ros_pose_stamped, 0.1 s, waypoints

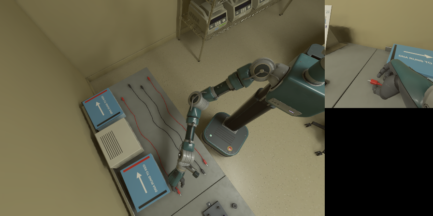R 708 -140 49, 28 49 -83, 94 -33 12, 13, tips 15 27 124, 15 66 125, 6 43 74, -10 40 66, -21 39 60. Base. Camera 669 -237 1077, -27 -27 -92, -62 79 -5
pose: {position: {x: 0.7080, y: -0.1404, z: 0.0492}, orientation: {x: -0.770, y: -0.566, z: -0.269, w: 0.120}}
gripper: {position: 0.0128}
thumb: {thumb_x: 0.0153, thumb_y: 0.0271, thumb_z: 0.1238}
index: {index_x: 0.0152, index_y: 0.0664, index_z: 0.1248}
middle: {middle_x: 0.0061, middle_y: 0.0434, middle_z: 0.0742}
ring: {ring_x: -0.0100, ring_y: 0.0401, ring_z: 0.0661}
little: {little_x: -0.0213, little_y: 0.0390, little_z: 0.0595}
base: {forward: 0.0000, left: 0.0000, turn_left: 0.000}

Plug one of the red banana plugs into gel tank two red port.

pose: {position: {x: 0.7188, y: -0.1407, z: 0.0260}, orientation: {x: -0.772, y: -0.563, z: -0.272, w: 0.114}}
gripper: {position: 0.0166}
thumb: {thumb_x: 0.0151, thumb_y: 0.0242, thumb_z: 0.1242}
index: {index_x: 0.0144, index_y: 0.0689, index_z: 0.1251}
middle: {middle_x: 0.0060, middle_y: 0.0434, middle_z: 0.0750}
ring: {ring_x: -0.0101, ring_y: 0.0400, ring_z: 0.0668}
little: {little_x: -0.0210, little_y: 0.0390, little_z: 0.0603}
base: {forward: -0.0003, left: -0.0005, turn_left: -0.001}
